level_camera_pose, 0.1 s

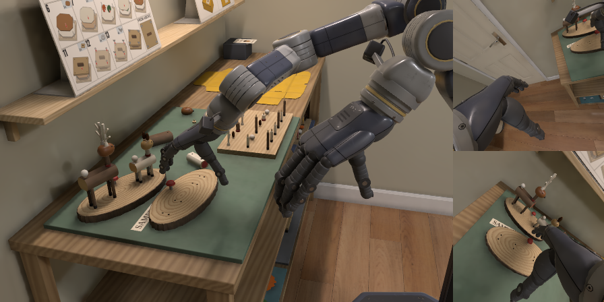R -88 482 828, 0 100 0, -91 0 41, 96, tips 15 -26 116, 21 120 116, 4 120 117, -13 121 113, -29 117 93. L 123 332 512, 0 100 0, 99 0 12, 96, tips 15 12 123, 21 -106 124, 4 -106 125, -13 -107 122, -28 -104 102. Base. Camera 565, -2 45 89, 100 3 0
R478620457500600500409500541096t500500500i500500500m500500500r500500500l500500500 L531583378500600500599500512096t500500500i500500500m500500500r500500500l500500500 B500500500

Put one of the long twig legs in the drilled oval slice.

R475624459500600500409500542096
